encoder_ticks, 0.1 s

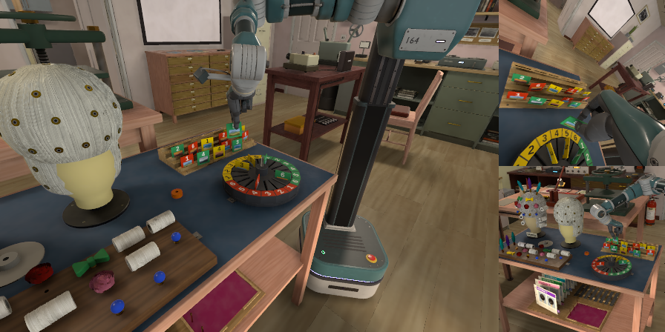R joints 49 85 -71 96 -99 112 -9, 281 -514 170, -12 2 -99, -94 -33 11, 0, tips 15 41 124, 17 54 125, 6 45 63, -10 43 56, -22 42 51. Torso joints 741. Base. Camera 943 -396 414, -86 -9 -50, -13 99 4
2610,3014,1235,3136,918,3321,1945,0,15,41,124,17,54,125,6,45,63,-10,43,56,-22,42,51,741,0,0,2048

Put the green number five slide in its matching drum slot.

2657,2957,1212,3148,1029,3346,2113,0,16,52,120,18,45,121,6,45,63,-10,44,56,-21,41,51,741,0,0,2048
